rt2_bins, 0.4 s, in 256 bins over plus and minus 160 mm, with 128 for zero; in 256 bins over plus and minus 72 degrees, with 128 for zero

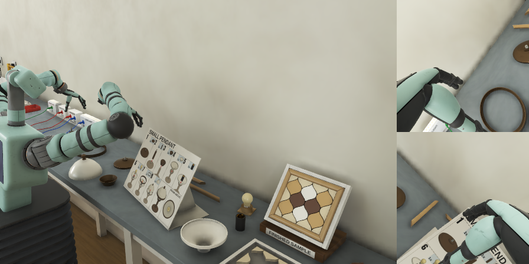R 458 -181 291, 0 0 -100, 100 0 0, 81, tips 13 -10 103, 18 89 104, 3 90 105. L 441 313 272, 0 0 -100, -99 17 0, 81, tips 13 10 103, 18 -89 104, 3 -90 105. Base. Camera -391 -1517 845, 65 68 -35, 73 -69 0

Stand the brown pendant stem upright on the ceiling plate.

0 128 129 128 128 128 128 0 128 128 128 128 128 128 128 128 128 128 129 127 128 128 128 0 128 128 128 128 128 128 128 128 128 136 223 128
